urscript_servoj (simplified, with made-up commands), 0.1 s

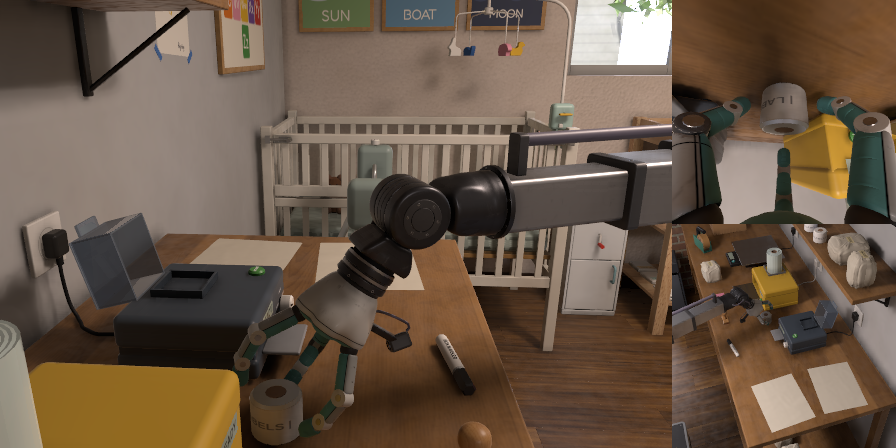R joints -21 97 136 -1 -53 -60, 829 291 49, 55 21 -81, 7 95 29, 84, tips 0 -50 147, 43 25 147, -44 25 147. Torso joints 624. Camera 722 811 408, 8 -95 -30, -100 -8 -1
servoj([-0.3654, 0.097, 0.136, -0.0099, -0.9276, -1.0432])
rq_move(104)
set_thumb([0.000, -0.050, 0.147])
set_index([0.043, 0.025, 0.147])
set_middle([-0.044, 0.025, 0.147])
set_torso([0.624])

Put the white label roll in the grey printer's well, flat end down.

servoj([-0.3661, 0.108, 0.148, -0.0119, -0.9816, -1.0430])
set_thumb([0.000, -0.049, 0.147])
set_index([0.043, 0.024, 0.147])
set_middle([-0.043, 0.024, 0.147])
